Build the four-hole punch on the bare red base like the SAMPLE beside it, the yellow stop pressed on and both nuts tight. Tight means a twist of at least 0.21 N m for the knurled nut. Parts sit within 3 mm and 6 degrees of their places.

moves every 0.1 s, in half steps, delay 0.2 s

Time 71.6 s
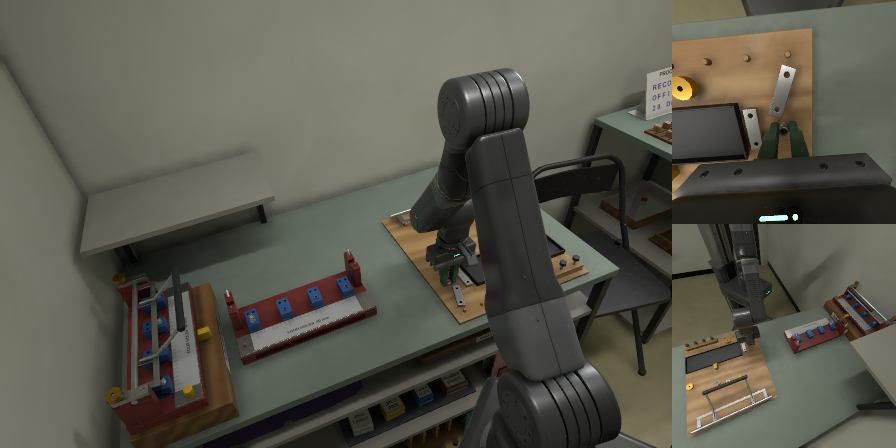C539 R550710439500600500407500464013e544570394

hold
R493478496
R479458492
R450452485
R420460480
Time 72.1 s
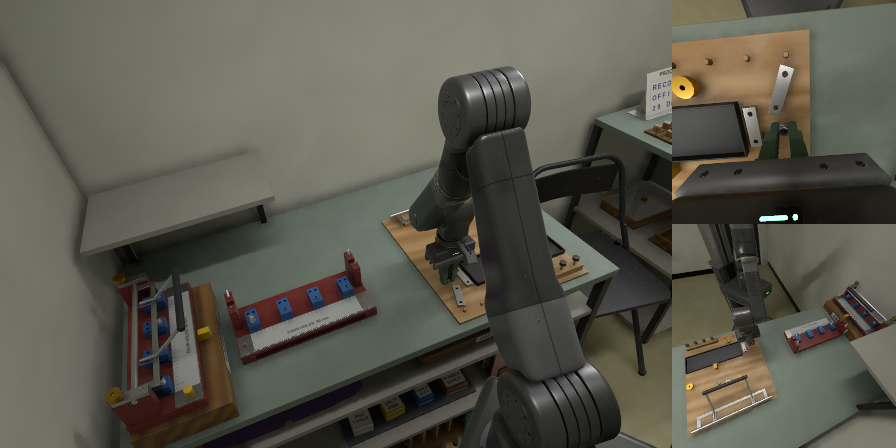C539 R549707439500600500407500464013e544569393

R395468475
R381474473
R377478472
R375478471
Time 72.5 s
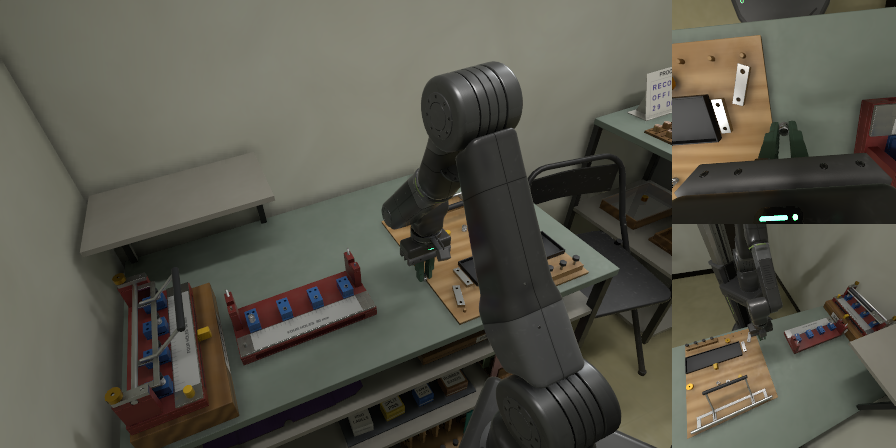C539 R530699434500600500407500464013e537564384

R375478471
R376478469
R375478471
R375478471
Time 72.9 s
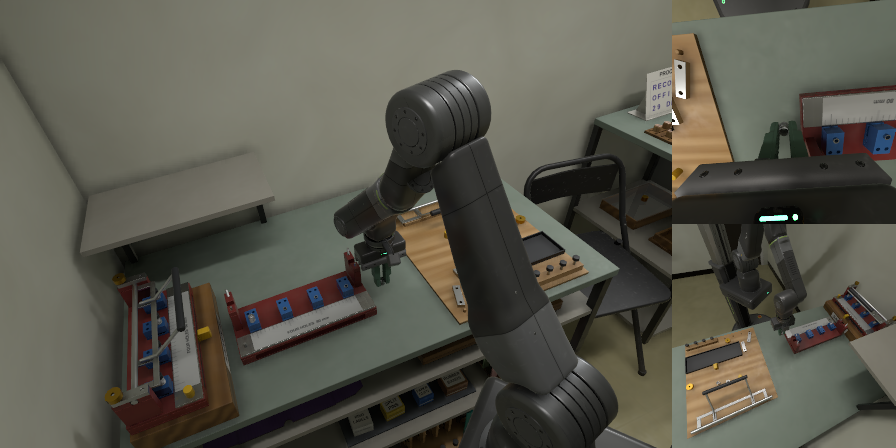C539 R503694428501600500407501464013e525563376

R375478471
R377478472
R379478470
R385480472
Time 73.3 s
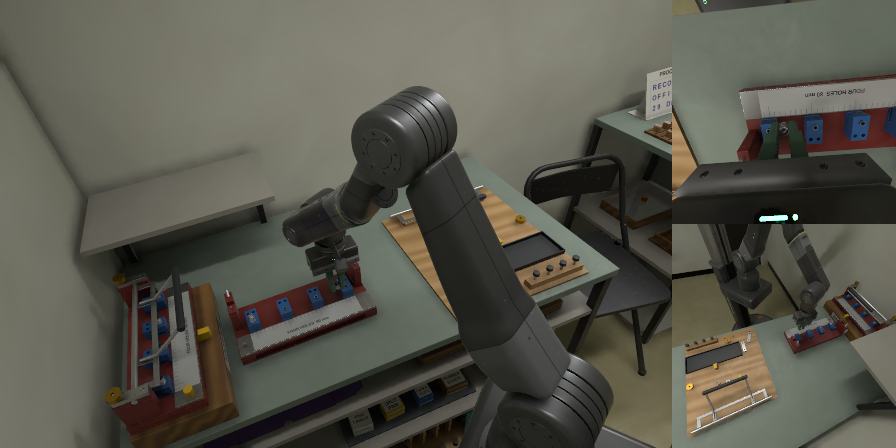C539 R476690422501600500407501464013e513565369

R399490476
R418504480
R448518486
R473524494
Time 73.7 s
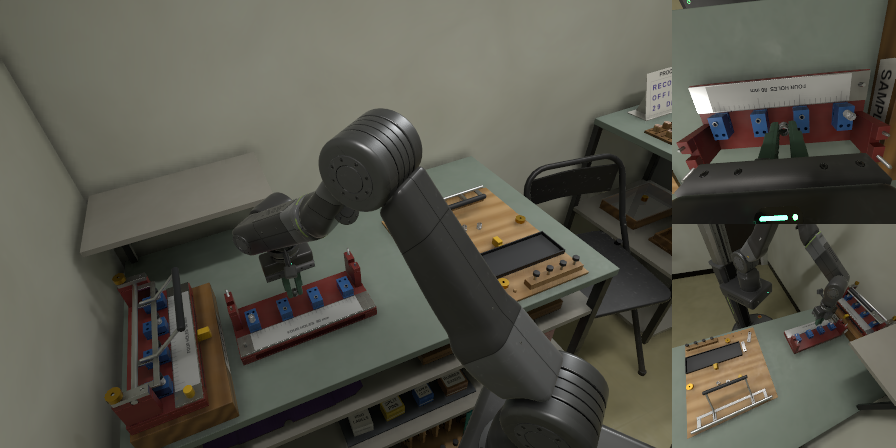C539 R453687417501600500407500464013e503569365

R490516497
hold
hold
hold
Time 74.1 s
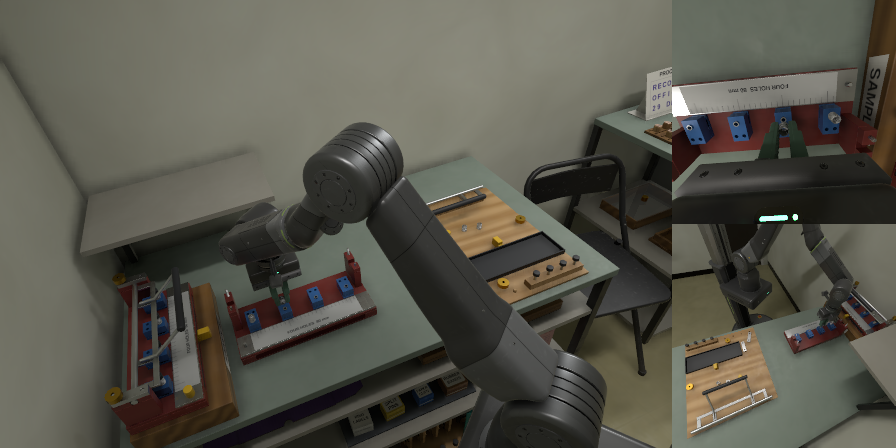C539 R447691416500600500407500464013e497573365

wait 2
R502512499
R502524499
R502524501
R500514500
